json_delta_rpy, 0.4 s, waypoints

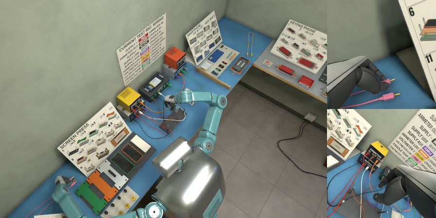R 469 -309 223, 0 4 -100, 100 -7 -1, 11, tips 15 29 124, 15 65 125, 6 44 74. L 711 423 21, 5 -34 -94, -99 -14 0, 0, tips 15 -34 125, 17 -55 126, 6 -44 67. Base. Camera -6 331 1474, 34 -41 -85, -78 -62 -1

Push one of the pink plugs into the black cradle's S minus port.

{"right": {"position": {"x": -0.2, "y": -0.1, "z": 0.4}, "thumb": {"thumb_x": 0.1, "thumb_y": 0.0, "thumb_z": 0.0}, "index": {"index_x": -0.2, "index_y": -0.3, "index_z": -0.1}, "middle": {"middle_x": 0.4, "middle_y": 0.2, "middle_z": 0.1}}, "left": {"position": {"x": -2.4, "y": 0.1, "z": 38.6}, "thumb": {"thumb_x": 0.3, "thumb_y": -9.7, "thumb_z": -2.5}, "index": {"index_x": 1.3, "index_y": 10.5, "index_z": -3.5}, "middle": {"middle_x": 0.0, "middle_y": -1.0, "middle_z": -3.3}}}
